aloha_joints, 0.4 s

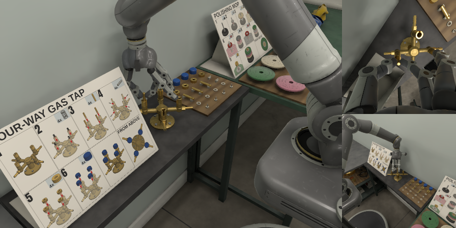R joints -21 35 -24 93 -148 -68 -26, 631 24 136, -5 -4 -100, -79 -61 6, 4, tips 0 -16 175, 30 95 177, 0 11 177, -30 105 172. Torso joints 699. Base. Camera 8 666 727, 49 -62 -61, -79 -62 0
[-0.372, 0.606, -0.426, 1.624, -2.580, -1.191, -0.449, 0.03, 0.000, -0.016, 0.175, 0.030, 0.095, 0.177, 0.000, 0.011, 0.177, -0.030, 0.105, 0.172, 0.699, 0.000, 0.000, 0.000]

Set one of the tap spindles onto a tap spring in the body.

[-0.372, 0.606, -0.426, 1.624, -2.580, -1.191, -0.449, 0.04, 0.000, -0.019, 0.175, 0.030, 0.095, 0.177, 0.000, 0.013, 0.178, -0.030, 0.107, 0.172, 0.699, 0.000, 0.000, -0.001]
